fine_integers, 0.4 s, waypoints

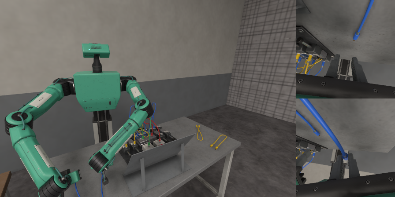R 545 -155 98, -82 18 -55, -2 -96 -28, 12. L 493 -4 93, -74 9 -67, -9 -100 -4, 28. Base. Camera 1225 15 706, -91 31 -29, 32 95 1
54483,-15514,9849,-25518,-1644,13253,1240,49291,-376,9317,-28044,958,12405,2765,0,0,0

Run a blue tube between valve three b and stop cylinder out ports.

54910,-16074,10124,-25347,-1673,13178,0,50897,-2848,7665,-28085,636,13410,2765,16,17,-3
